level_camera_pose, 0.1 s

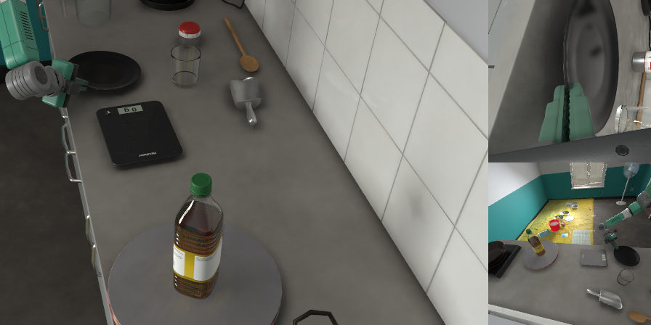R -331 1063 1438, 37 56 74, 25 -83 50, 3. Base. Camera 1094, 6 67 74, 100 -8 0
R417766609537556574525417550003 B500500500

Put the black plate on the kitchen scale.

R417764609537556574525417550000
